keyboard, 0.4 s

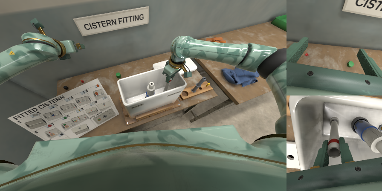R 155 454 349, 0 100 1, -76 1 -65, 22. L -377 324 451, -20 57 80, 97 0 24, 110. Base. Camera 693, 0 88 47, 100 0 0

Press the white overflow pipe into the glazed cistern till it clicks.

R> f9 x22
